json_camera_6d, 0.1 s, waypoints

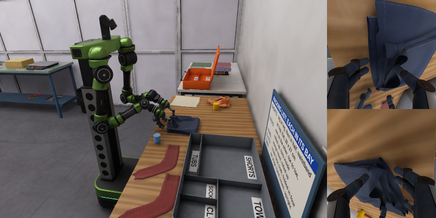R 23 126 1615, 47 79 39, -80 20 57, 55, tips 0 -37 145, 12 35 147, -12 36 147. L 48 73 1723, 37 92 15, 88 -30 -36, 55, tips 0 36 146, 12 -36 147, -12 -35 147. Base. Camera 849, -5 -90 -42
{"right": {"position": [0.023, 0.126, 1.615], "rotation": [-0.374, 0.577, -0.726, -0.797, 0.200, 0.570], "gripper": 0.055, "thumb": [0.000, -0.037, 0.145], "index": [0.012, 0.035, 0.147], "middle": [-0.012, 0.036, 0.147]}, "left": {"position": [0.048, 0.073, 1.723], "rotation": [0.285, -0.267, 0.920, 0.884, -0.297, -0.361], "gripper": 0.055, "thumb": [0.000, 0.036, 0.146], "index": [0.012, -0.036, 0.147], "middle": [-0.012, -0.035, 0.147]}, "base": [0.000, 0.000, 0.000]}

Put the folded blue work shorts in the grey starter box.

{"right": {"position": [0.008, 0.109, 1.604], "rotation": [-0.380, 0.573, -0.726, -0.813, 0.167, 0.558], "gripper": 0.055, "thumb": [0.000, -0.037, 0.146], "index": [0.012, 0.035, 0.147], "middle": [-0.012, 0.036, 0.146]}, "left": {"position": [0.038, 0.046, 1.725], "rotation": [0.281, -0.267, 0.922, 0.898, -0.265, -0.350], "gripper": 0.055, "thumb": [0.000, 0.036, 0.146], "index": [0.012, -0.036, 0.147], "middle": [-0.012, -0.035, 0.147]}, "base": [0.000, 0.000, 0.000]}
